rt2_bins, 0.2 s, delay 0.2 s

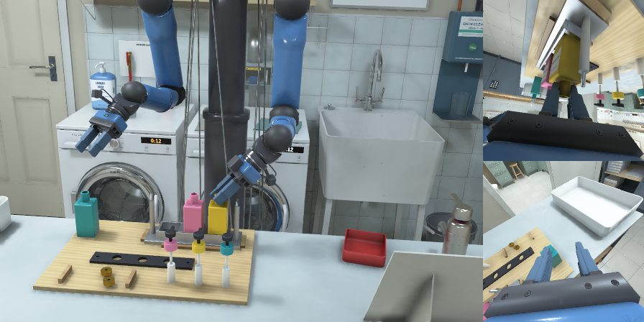R 409 -339 231, 70 -43 -57, -53 -85 0, 46. L 496 43 147, 27 -68 -68, 93 36 1, 21. Base. Camera 1687 179 698, -93 -6 -35, -8 100 3

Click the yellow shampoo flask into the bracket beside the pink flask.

0 128 128 128 128 128 128 129 128 128 124 128 128 128 255 128 128 128
